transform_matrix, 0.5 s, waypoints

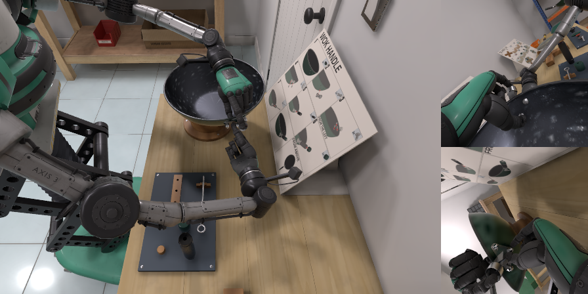R 520 -143 110, -20 84 51, 33 55 -77, 4, tips 15 33 125, 16 61 126, 6 44 74, -10 40 66, -22 39 59. L 517 -145 147, 4 -49 -87, -8 87 -49, 41, tips 15 -13 125, 15 -91 126, 6 -45 63, -10 -43 56, -22 -42 51. Base. Camera 341 -603 646, 17 60 -78, 96 -29 -1
right matrix: 0.924 0.329 -0.195 0.520 -0.017 0.546 0.838 -0.143 0.382 -0.771 0.510 0.110; gripper: 0.004; thumb: 0.015 0.033 0.125; index: 0.016 0.061 0.126; middle: 0.006 0.044 0.074; ring: -0.010 0.040 0.066; little: -0.022 0.039 0.059
left matrix: -0.996 -0.076 0.041 0.517 -0.087 0.870 -0.485 -0.145 0.002 -0.487 -0.873 0.147; gripper: 0.041; thumb: 0.015 -0.013 0.125; index: 0.015 -0.091 0.126; middle: 0.006 -0.045 0.063; ring: -0.010 -0.043 0.056; little: -0.022 -0.042 0.051
base: 0.000 0.000 0.000

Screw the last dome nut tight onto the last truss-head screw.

right matrix: 0.923 0.330 -0.196 0.520 -0.017 0.546 0.837 -0.142 0.383 -0.770 0.510 0.111; gripper: 0.000; thumb: 0.015 0.038 0.124; index: 0.016 0.054 0.126
left matrix: -0.997 -0.072 0.041 0.516 -0.083 0.864 -0.496 -0.145 0.000 -0.498 -0.867 0.145; gripper: 0.026; thumb: 0.017 -0.026 0.123; index: 0.016 -0.075 0.126; middle: 0.006 -0.044 0.063; ring: -0.011 -0.043 0.055; little: -0.021 -0.041 0.051
